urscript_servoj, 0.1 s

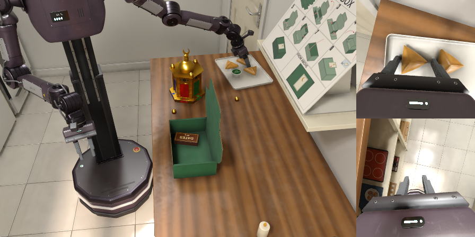R joints 5 10 -33 98 7 -77 28, 501 -74 942, 40 0 -92, 0 -100 0, 35. L joints -15 45 73 30 -27 -41 37, 80 859 879, 4 41 -91, 100 -9 0, 86. Torso joints 906. Base. Camera 1338 6 1796, -70 24 -67, 36 93 -4
servoj([0.0841, 0.1776, -0.5768, 1.7109, 0.1219, -1.3389, 0.4807]) # right
rq_move(174) # right
servoj([-0.2544, 0.7769, 1.2789, 0.5251, -0.4747, -0.7094, 0.6418]) # left
rq_move(57) # left
set_torso([0.906])
set_base([0.000, 0.000, 0.0000])

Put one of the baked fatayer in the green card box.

servoj([0.0851, 0.1777, -0.5780, 1.7109, 0.1226, -1.3398, 0.4812]) # right
servoj([-0.2514, 0.7830, 1.2772, 0.5101, -0.4718, -0.7044, 0.6363]) # left
rq_move(63) # left
